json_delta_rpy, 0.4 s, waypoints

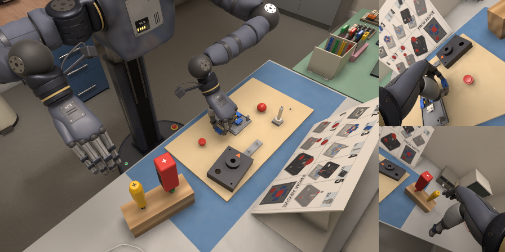R 420 -381 1111, 0 0 -100, 100 0 0, 96, tips 15 -12 123, 21 106 124, 4 106 125, -13 107 122, -28 104 102. L 470 -24 901, 0 0 -100, -100 2 0, 12, tips 15 -28 124, 15 -65 125, 7 -44 68, -9 -40 60, -21 -39 54. Base. Camera 819 -462 1585, -48 42 -77, 70 71 -5

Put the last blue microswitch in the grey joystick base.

{"right": {"position": {"x": -0.2, "y": 0.9, "z": 0.5}, "rotation": {"roll": -0.1, "pitch": 0.0, "yaw": 0.0}}, "left": {"position": {"x": -9.6, "y": 27.3, "z": 11.6}, "rotation": {"roll": -0.3, "pitch": 0.1, "yaw": -27.3}, "grip": 0.00, "thumb": {"thumb_x": 1.9, "thumb_y": -20.5, "thumb_z": -6.3}, "index": {"index_x": 3.0, "index_y": 18.6, "index_z": -6.7}, "middle": {"middle_x": 0.0, "middle_y": -0.1, "middle_z": -4.4}, "ring": {"ring_x": -1.0, "ring_y": -1.3, "ring_z": -3.6}, "little": {"little_x": -0.1, "little_y": -1.4, "little_z": -3.1}}, "base": {"forward": -0.1, "left": 0.0, "turn_left": 0.0}}
